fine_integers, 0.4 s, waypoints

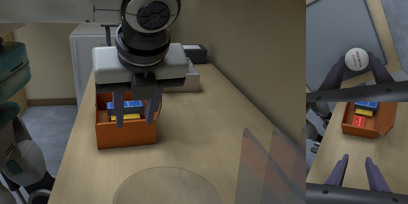R 483 -316 164, -10 52 -85, 98 18 0, 44. L 353 661 56, 1 0 -100, -98 19 -1, 56. Base. Camera 503 -768 401, 3 91 -41, 100 -3 0
48258,-31603,16364,-17043,-20551,-4937,4353,35281,66143,5593,-19966,24204,-82,5552,0,0,0

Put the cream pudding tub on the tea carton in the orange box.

48233,-31653,16356,-17041,-20551,-4945,4353,35833,58946,13247,-20491,23819,9,5359,0,-9,-4
